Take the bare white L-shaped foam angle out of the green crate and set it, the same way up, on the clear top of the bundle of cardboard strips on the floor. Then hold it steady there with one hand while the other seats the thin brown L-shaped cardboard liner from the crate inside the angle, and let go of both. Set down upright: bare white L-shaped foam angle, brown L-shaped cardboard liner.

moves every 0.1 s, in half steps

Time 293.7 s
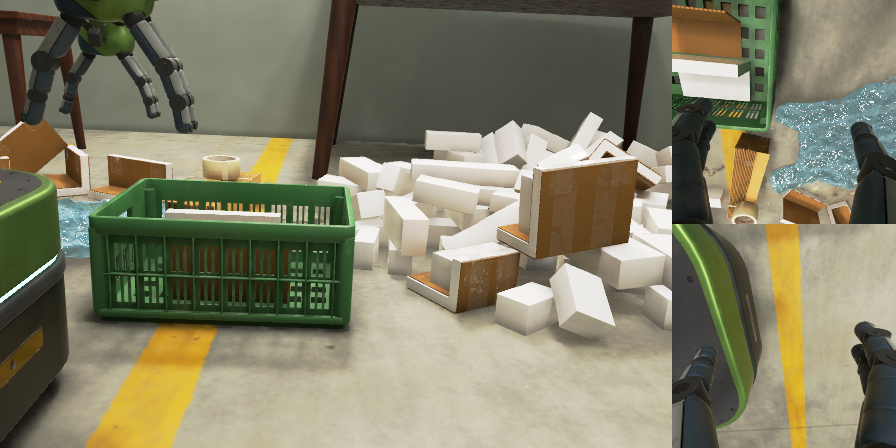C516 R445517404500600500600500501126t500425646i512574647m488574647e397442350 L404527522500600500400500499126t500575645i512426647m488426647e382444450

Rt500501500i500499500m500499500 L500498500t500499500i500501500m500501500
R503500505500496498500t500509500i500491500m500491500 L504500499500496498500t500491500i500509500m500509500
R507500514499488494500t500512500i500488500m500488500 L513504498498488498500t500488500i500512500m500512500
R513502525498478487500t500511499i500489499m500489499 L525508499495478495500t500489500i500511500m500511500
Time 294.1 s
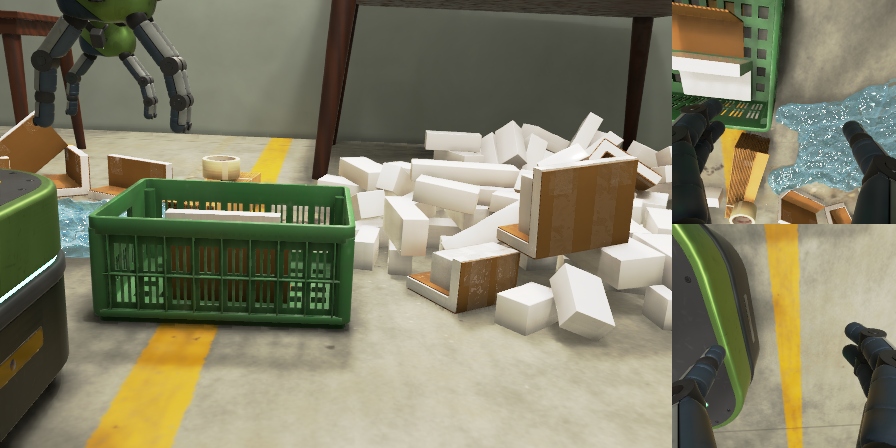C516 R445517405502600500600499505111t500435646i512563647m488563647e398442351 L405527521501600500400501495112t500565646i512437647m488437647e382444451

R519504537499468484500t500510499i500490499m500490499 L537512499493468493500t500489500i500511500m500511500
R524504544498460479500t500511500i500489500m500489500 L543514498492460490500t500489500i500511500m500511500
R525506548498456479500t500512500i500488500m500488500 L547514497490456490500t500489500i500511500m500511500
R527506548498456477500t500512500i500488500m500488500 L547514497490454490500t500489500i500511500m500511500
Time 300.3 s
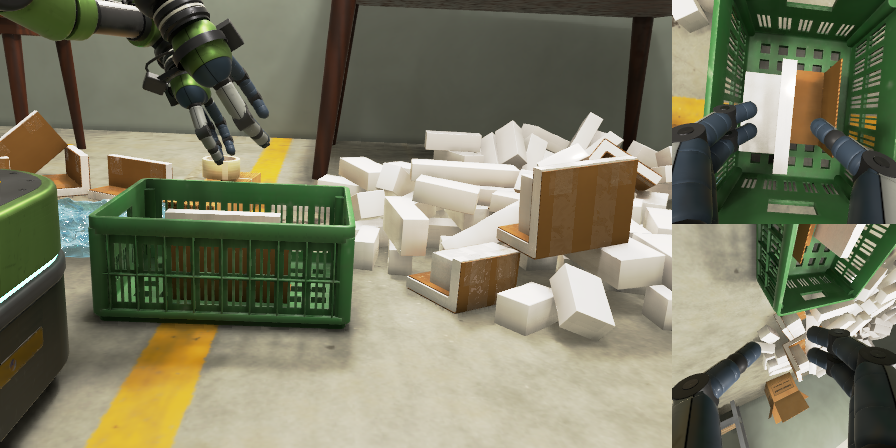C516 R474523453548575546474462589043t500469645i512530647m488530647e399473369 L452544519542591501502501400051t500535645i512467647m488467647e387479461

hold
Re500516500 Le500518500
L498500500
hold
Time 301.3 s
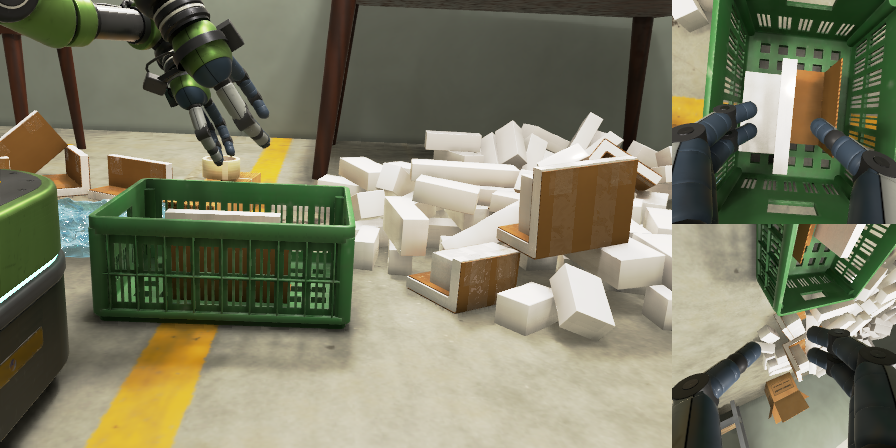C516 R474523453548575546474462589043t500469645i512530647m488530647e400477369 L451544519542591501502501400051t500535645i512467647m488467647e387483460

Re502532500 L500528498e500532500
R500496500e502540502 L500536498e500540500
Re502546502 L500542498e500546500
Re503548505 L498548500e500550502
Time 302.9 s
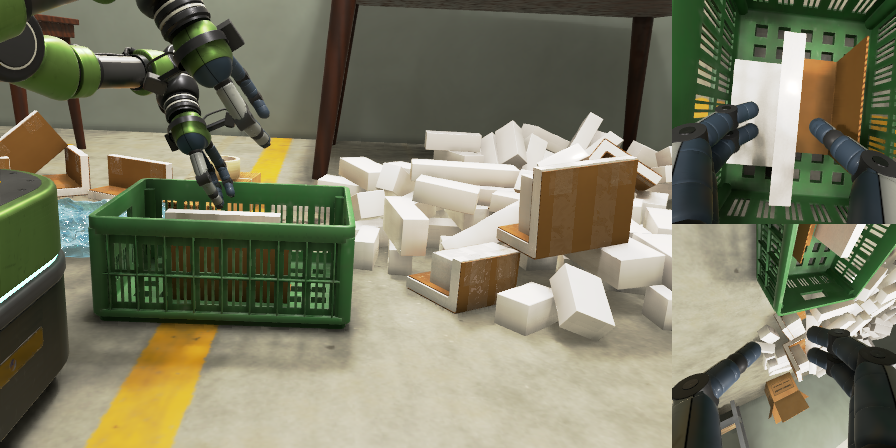C516 R474523453548575546474462589043t500469645i512530647m488530647e401494371 L451564519542591501502501400045t500531645i512470647m488470647e387501460

L497560495t500488500i500512500m500512500
L499568496t500492500
L498570498t500497499i500504499m500504499
L498564498500500500500t500493498i500507498m500507498
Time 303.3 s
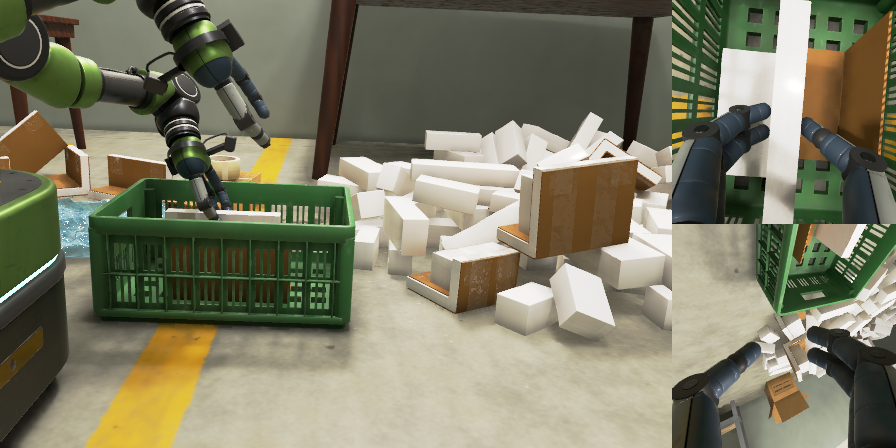C516 R474523453548575546474462589043t500469645i512530647m488530647e401494371 L451573518542591501501500400026t500522645i512479647m488479647e388501462

L498544500t500489496i500510497m500510497
L500524500t500489497
hold
hold
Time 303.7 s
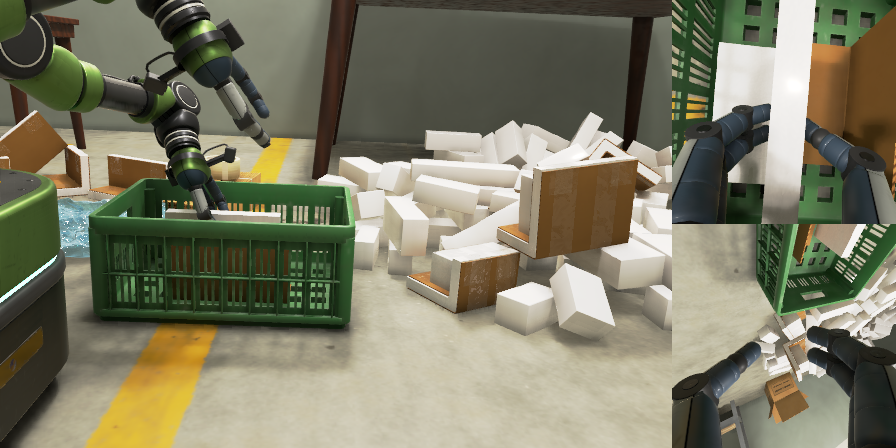C516 R474523453548575546474462589043t500469645i512530647m488530647e401494371 L451578518542591501501500400019t500519644i512483645m488483645e389501463

hold
hold
hold
R512498500502500502500 L498482491505500495500t500493498i500505499m500505499
R525496499501500506500 L497454485510500490500t500494498
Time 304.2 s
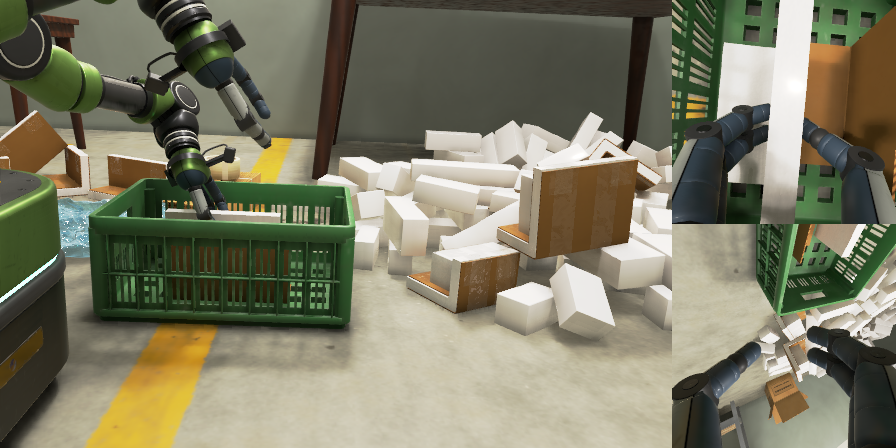C516 R475524453548575546475462589043t500469645i512530647m488530647e401494371 L451578518543590502501501400019t500518644i512482646m488482646e388501463

R537496499500500508500 L498416477515500485500t500495499i500505499m500505499
R541494498500500510500 L501384476516500481500
R543496498500500512500 L502368472516500481500
R545494499500500512500 L502360472516500481500
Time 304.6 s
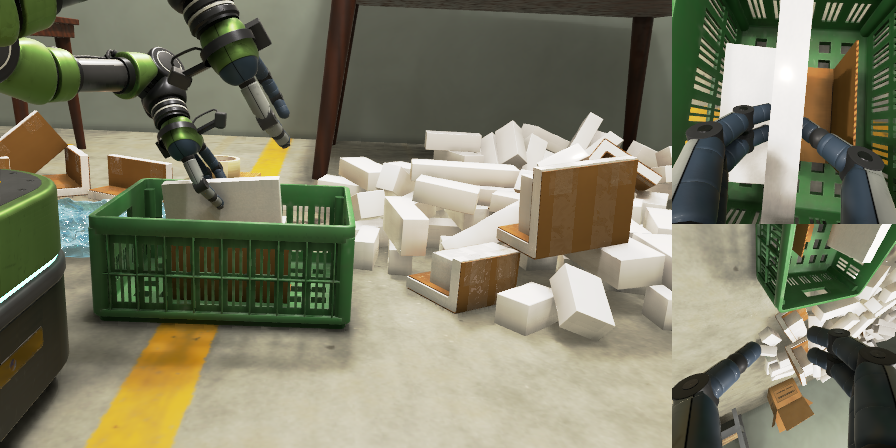C516 R482523453543578546477460589043t500469645i512530647m488530647e405492373 L451560514552585510502510401018t500518644i512483646m488483646e383502452

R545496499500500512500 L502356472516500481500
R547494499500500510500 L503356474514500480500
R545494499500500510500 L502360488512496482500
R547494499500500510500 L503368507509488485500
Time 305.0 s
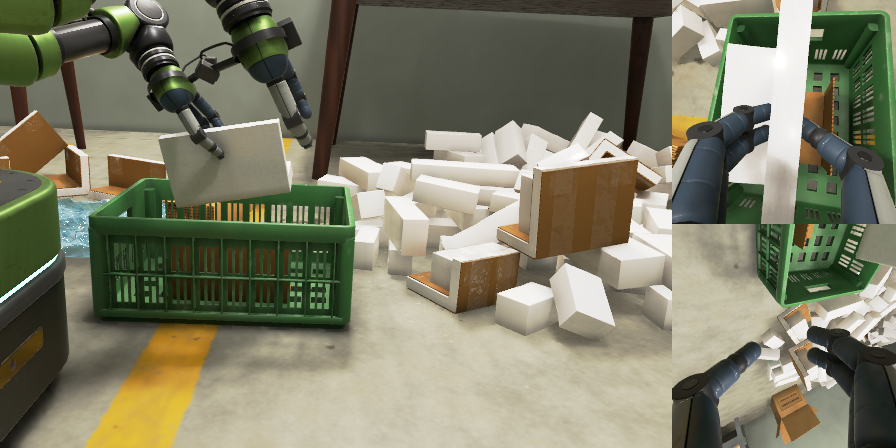C516 R488523453539580546479459589043t500469645i512530647m488530647e411488376 L452540511559579516504517402018t500518644i512483646m488483646e378502444

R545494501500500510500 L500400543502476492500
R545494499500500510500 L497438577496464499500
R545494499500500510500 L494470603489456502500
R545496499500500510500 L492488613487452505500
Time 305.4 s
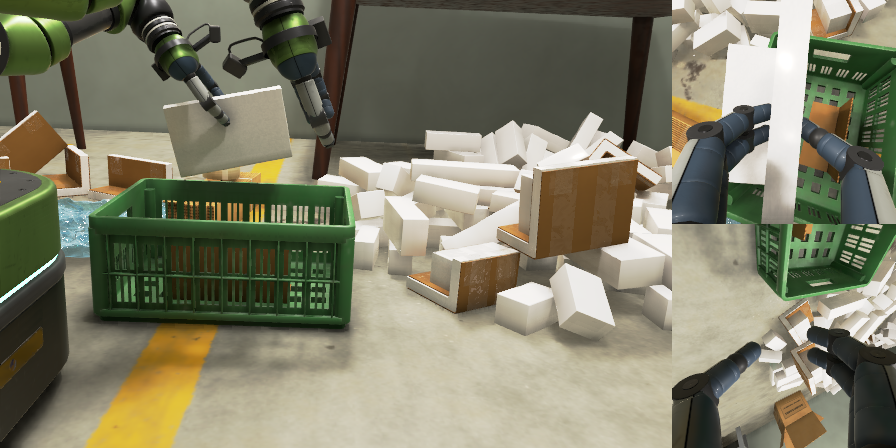C516 R496522453533583546482458589043t500469645i512530647m488530647e418484379 L452528524556579526523515404018t500518644i512483646m488483646e381503449

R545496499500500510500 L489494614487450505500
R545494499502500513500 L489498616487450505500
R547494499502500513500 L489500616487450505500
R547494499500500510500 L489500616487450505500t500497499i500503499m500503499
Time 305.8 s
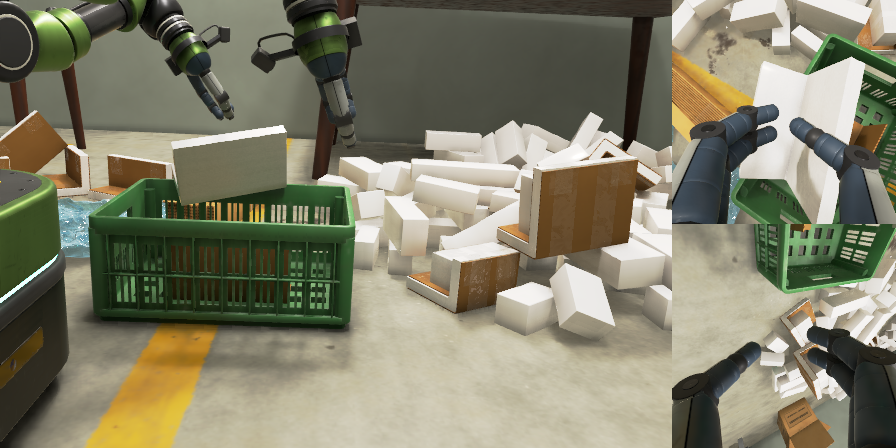C516 R504522453528584546484457589043t500469645i512530647m488530647e425479382 L450528543545583533548509413010t500514643i512487645m488487645e385502460

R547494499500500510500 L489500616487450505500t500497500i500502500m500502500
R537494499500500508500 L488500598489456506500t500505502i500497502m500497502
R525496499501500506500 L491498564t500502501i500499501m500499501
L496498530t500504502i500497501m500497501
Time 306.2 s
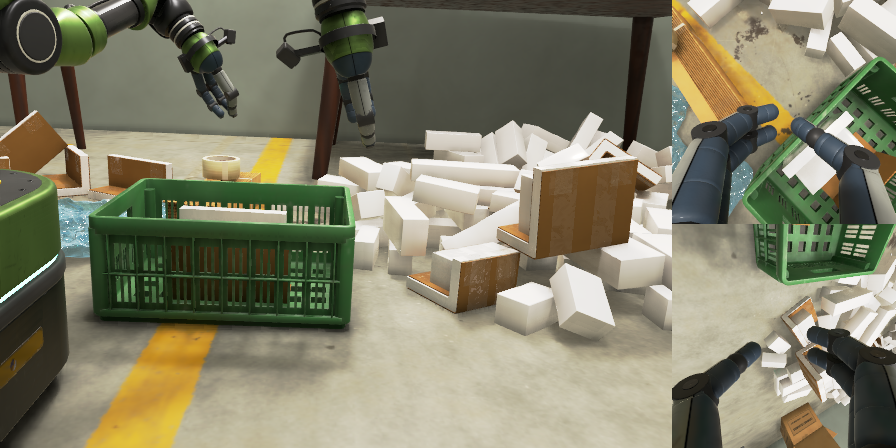C516 R509521453524586546486456589043t500469645i512530647m488530647e431473384 L448528557535586537566505425012t500515644i512486646m488486646e388499471

Lt500498500i500501500m500501500
Lt500495499i500503499m500503499
Lt500494498i500505499m500505499
R496500501 L498500500500498500500t500509501i500492501m500492501
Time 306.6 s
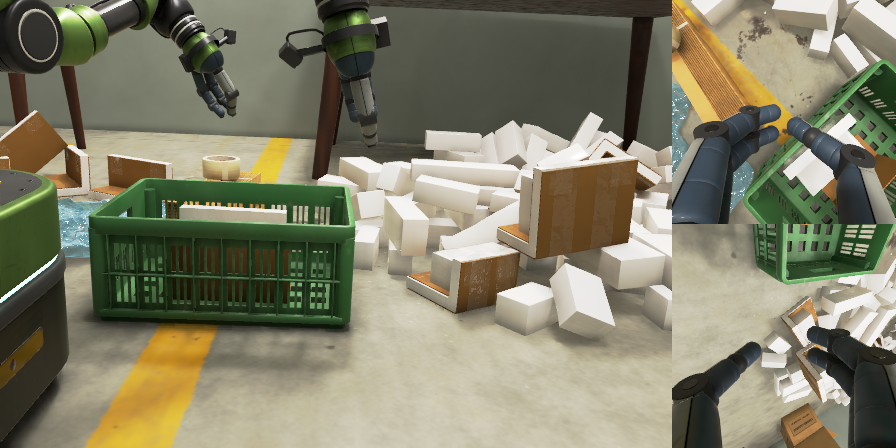C516 R510521453523586546487456589043t500469645i512530647m488530647e432472384 L448528558534586537566506425006t500511644i512489645m488489645e389499471

R487508505500500498500 L493508505500494500500t500519502i500482501m500482501
R477516512501500494500 L488518508498490500500t500526502i500474501m500474501
R471522514500500492500 L484524511498488500500t500527500i500472500m500473500
R468524518500500492500 L481528513498486500500t500527500i500472500m500472500
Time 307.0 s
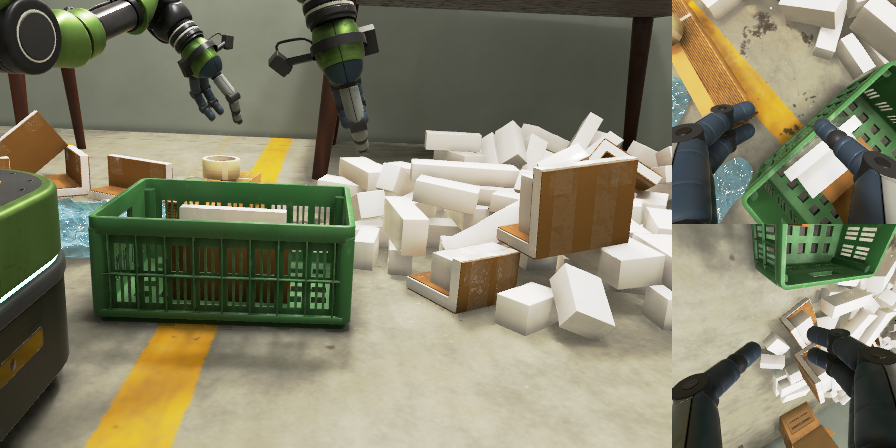C516 R507524455525585546486456589043t500469645i512530647m488530647e429474384 L447531559533587538570505428056t500538646i512464647m488464647e388499471

R466526518500500492500 L481528514498484500500t500527500i500472500m500472500
R465528520500500492500 L481530514498484500500t500527499i500478500m500477500
R465528520502500492500 L481530514498484500500t500519500i500483500m500483500
R465528520502500492500 L481530514498484500500t500512499i500487499m500487499
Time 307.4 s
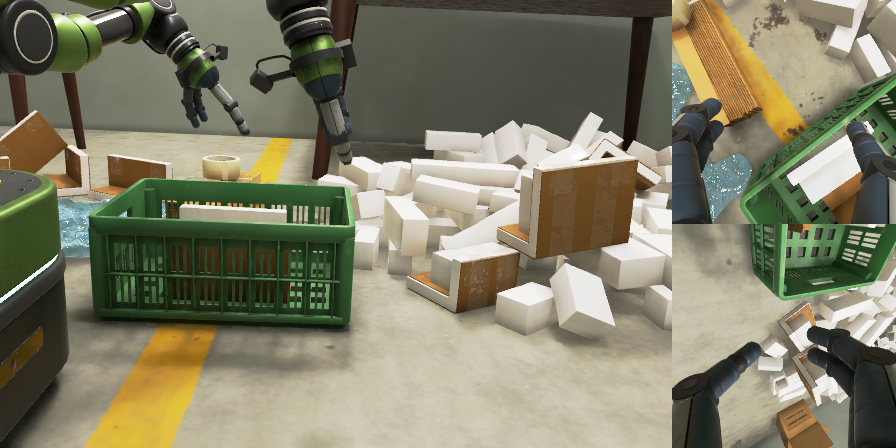C516 R502528458529584546484457589043t500469645i512530647m488530647e425477384 L444536561529587539575504435121t500571646i512433647m488433647e387499470

R463528519502500492500 L479530514498484500500
R465526520500500492500 L481528514498484500500t500501500
R466526518500500492500 L481528514498484500500
R466528518500500492500 L481528514498484500500
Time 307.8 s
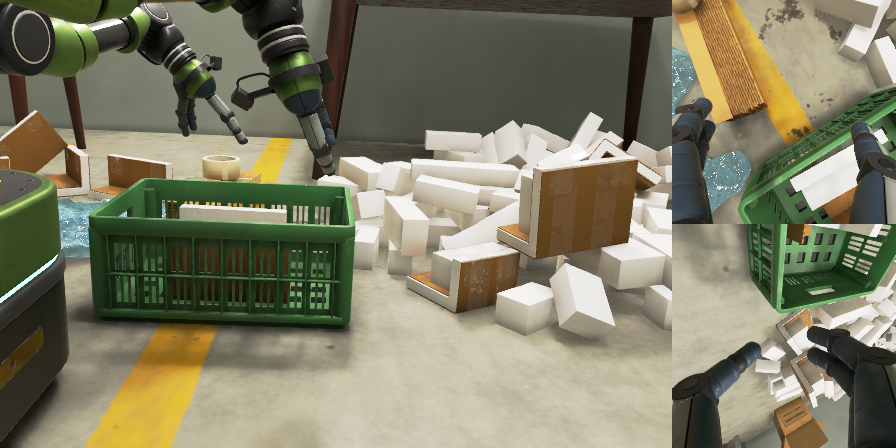C516 R496533462533582546482458589043t500469645i512530647m488530647e420480385 L440542564526588540582503442126t500575646i512426646m488426646e387500470

R465528520500500492500 L481528514498484500500
R463528519500500492500 L481528514498484500500
R464528517500500492500 L481528514498484500500
R463528519502500492500 L481528514498482500500
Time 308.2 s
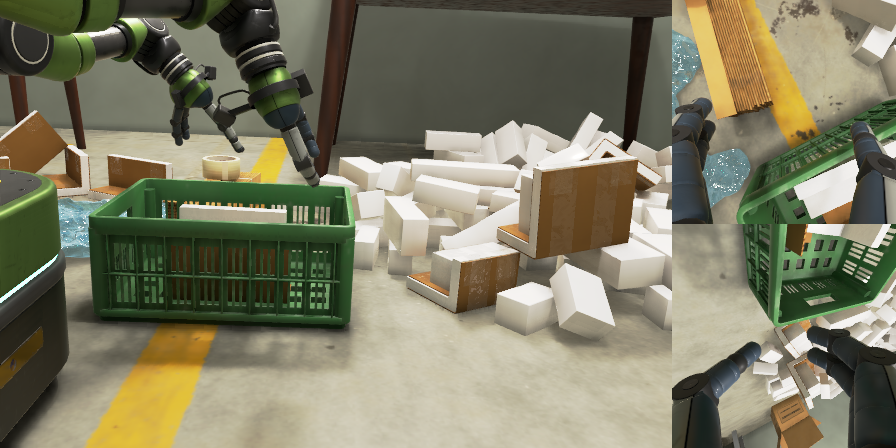C516 R490538465537581546480459589043t500469645i512530647m488530647e416481385 L437547567522588541586502450126t500575646i512425646m488426646e386500469

R465526520502500492500 L481528514498482500500
R465526520502500492500 L481528514500484500500
R466528518500500492500 L481528514500484500500
R466528518500500492500 L481528514498484500500
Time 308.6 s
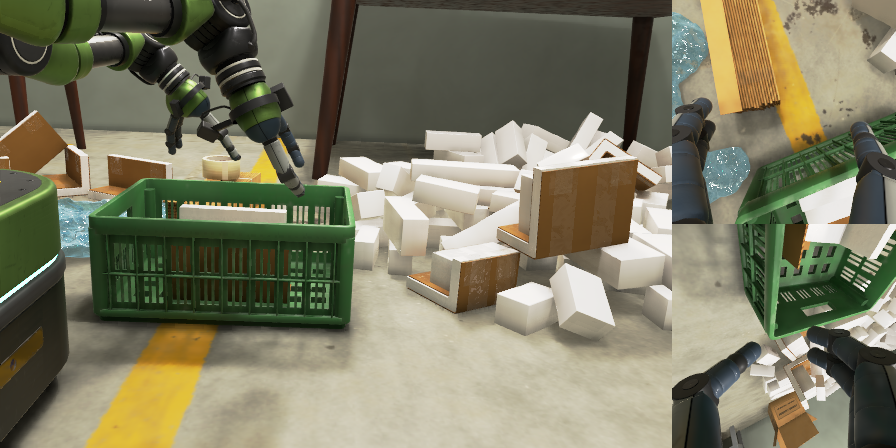C516 R485543468540579546478460589043t500469645i512530647m488530647e413483386 L434551569518589542591501458126t500575646i512426646m488426646e386500469

R466528518500500492500 L481530514498484500500
R465528520502500492500 L481528514498484500500
R465526520502500492500 L481530514498484500500
R466528518500500492500 L481528514498484500500
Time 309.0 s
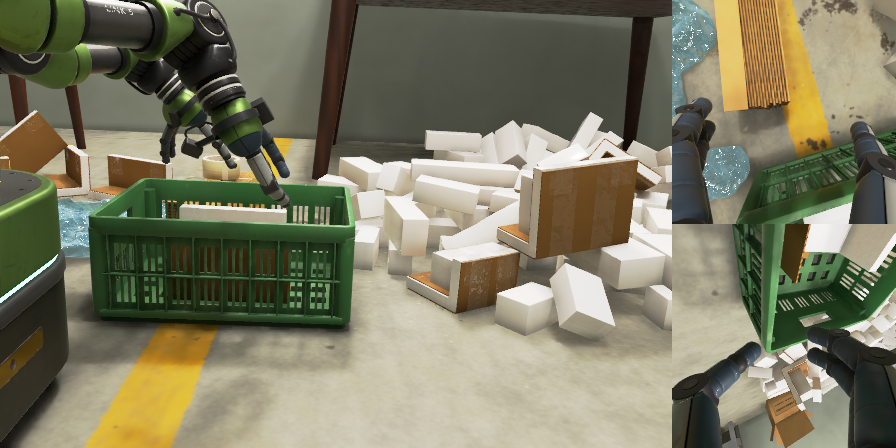C516 R480547471544577546476461589043t500469645i512530647m488530647e410483387 L431557572515589542594501466126t500575646i512426646m488426646e386500470

R468530518500500492500 L481528514498484500500
R470532516500500492500 L481528514498484500500
R473536515 L483530515498484500500
R477538512501500494500 L482532517498484500500
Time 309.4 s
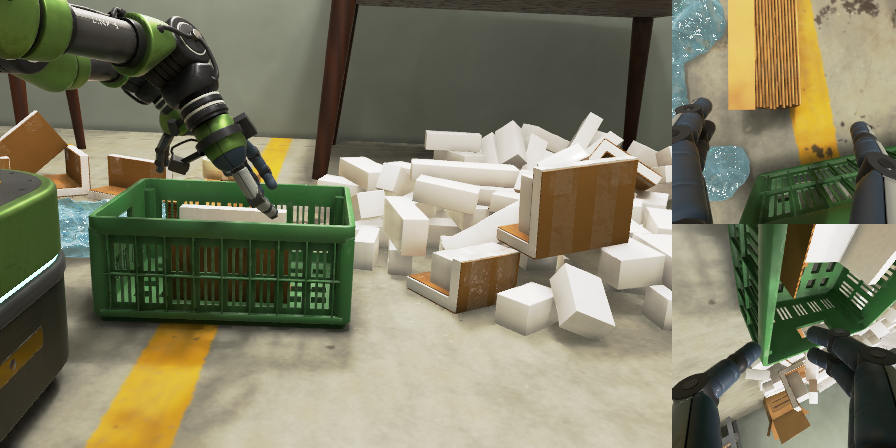C516 R476552473547576546475462589043t500469645i512530647m488530647e407482389 L428561574511590542596500474126t500575646i512426646m488426646e386499471

R482542509 L482534517498484500500
R489544506 L482536519498484500500
R493544503 L484536519500486500500
R496544501 L488538520500488500500
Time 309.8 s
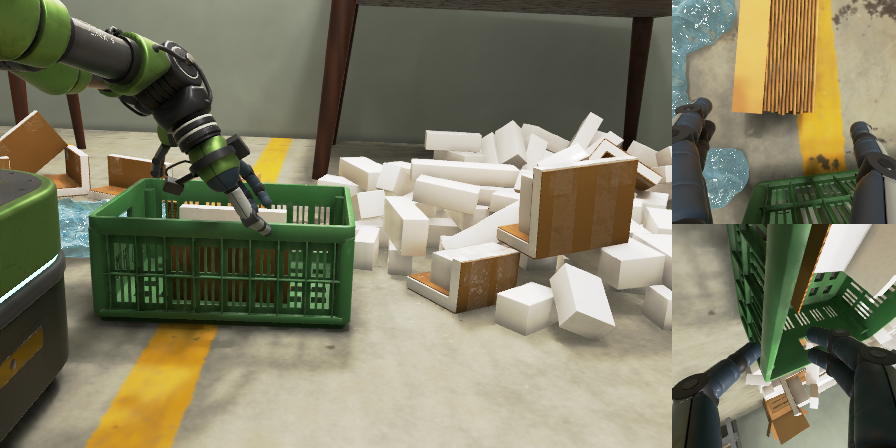C516 R474560475548575546475462589043t500469645i512530647m488530647e407480392 L425568577508590542599500483126t500575646i512426646m488426646e386499474

R498544500 L490540518500492500500
R500538500 L494540519500494500500
R498526498 L496540520500496500500
L500540518
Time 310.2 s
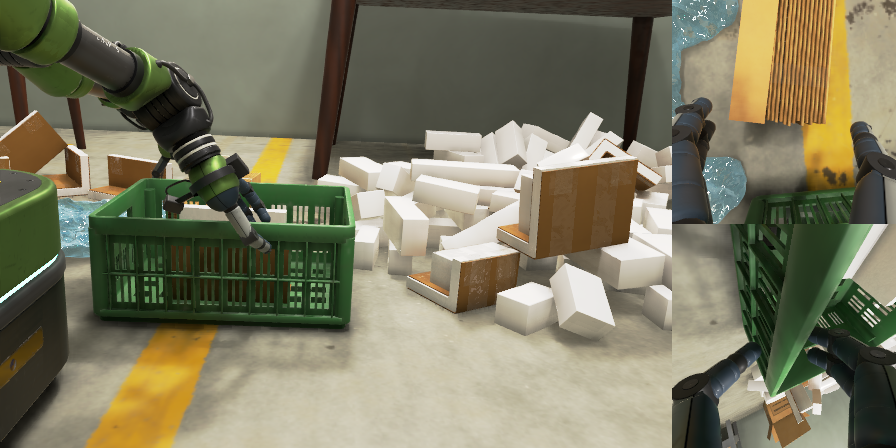C516 R474566475548575546474462589043t500469645i512530647m488530647e410475397 L424575580506591542599500486126t500575646i512426646m488426646e387497478

L502540521
L502540519
L502540521
L502542519
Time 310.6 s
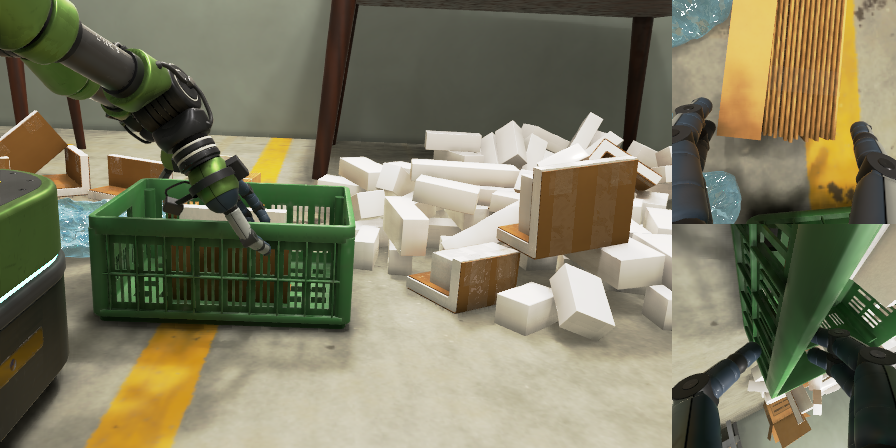C516 R474566475548575546474462589043t500469645i512530647m488530647e410475397 L425582584506590542599500487126t500575646i512426646m488426646e388494485

L502540519
L501534516
L500522510
Lm500501500
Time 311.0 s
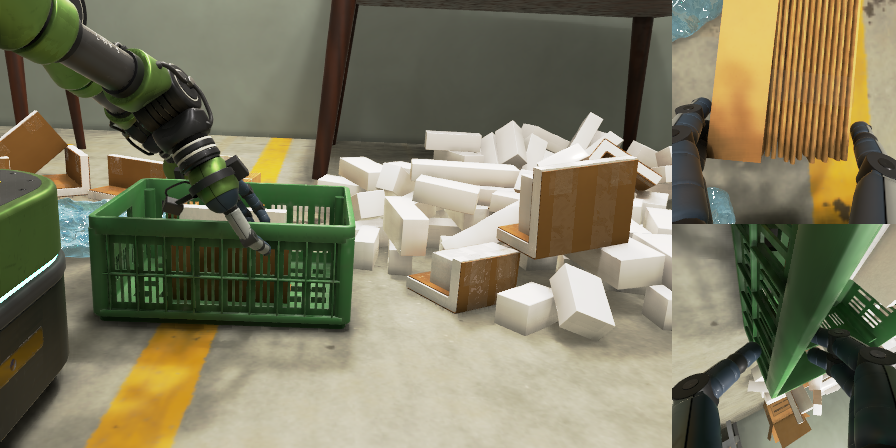C516 R474566475548575546474462589043t500469645i512530647m488530647e410475397 L425587586506590542599500487126t500575646i512426646m488425646e389490494

hold
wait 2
Rt500502500i500498500m500498500 Lt500499500i500502500m500502500
Rt500505500i500495500m500495500 Lt500495500i500506500m500506500
Ri500495500m500495500
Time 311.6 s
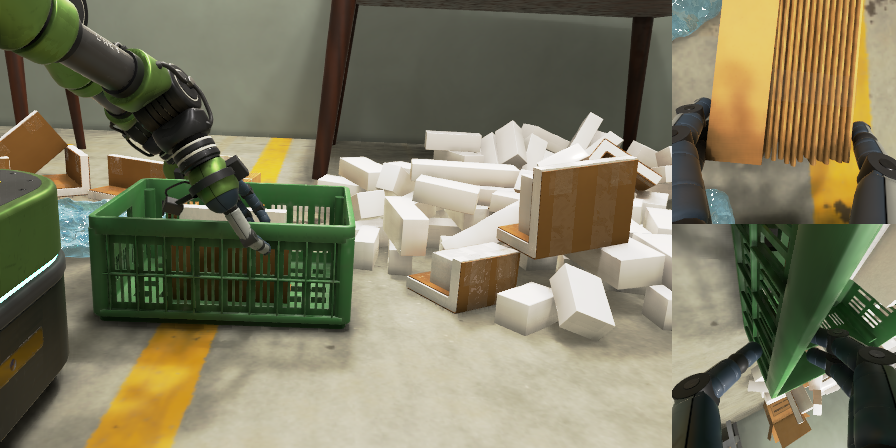C516 R474566475548575546474462589040t500471645i512528647m488528647e410475397 L425588586506591542599500487126t500573646i512429647m488429646e390489494

Rt500505500i500495500m500495500 Lt500496500i500505500m500505500
Rt500505500i500495500m500495500 Lt500496500i500505500m500505500
Rt500505500i500495500m500495500 Lt500496500i500505500m500505500
Rt500505500i500495500m500495500 Lt500496500i500505500m500505500
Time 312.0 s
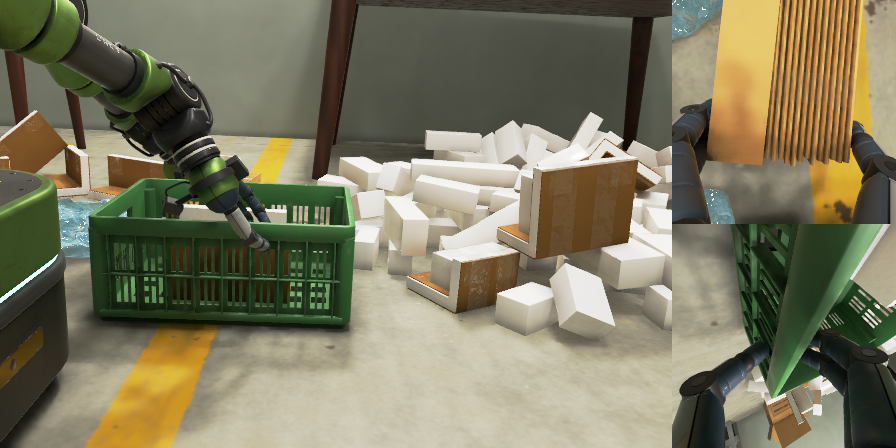C516 R474566475548575546474462589027t500477645i512522647m488522647e410475397 L425588586506590542599500487114t500567646i512436647m488436646e390489494

Rt500505500i500495500m500495500 Lt500496499i500505500m500501500
Rt500505500i500495500m500495500 Lt500499500i500501500m500502500
Rt500505500i500495500m500495500 Lt500489502i500510502m500511502
Rt500499500i500495500m500495500 Lt500477503i500519502m500520502
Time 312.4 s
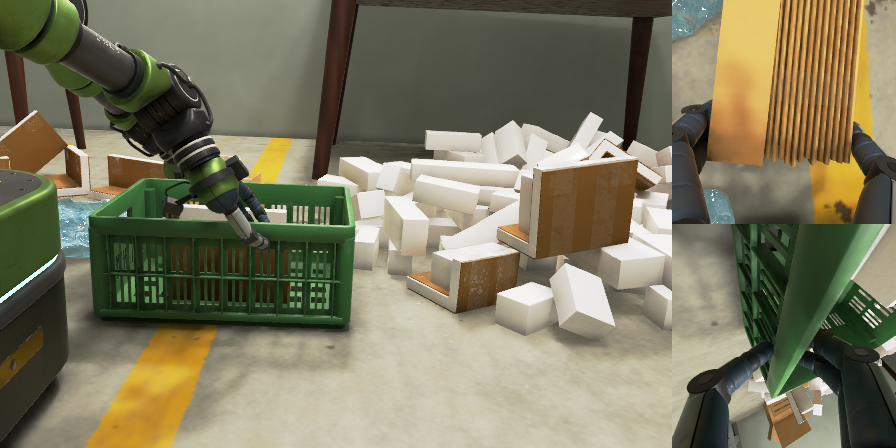C516 R473566475548575546474462589017t500482646i512517647m488517647e410475397 L425588586506591542599500487110t500565646i512437646m488437646e390489495

Rt500499500i500495500m500495500 Lt500471502i500524502m500525502
Ri500495500m500495500 Li500524502m500525502
R500498500i500495500m500495500 L500496500t500472500i500527501m500528501
Ri500494500m500494500
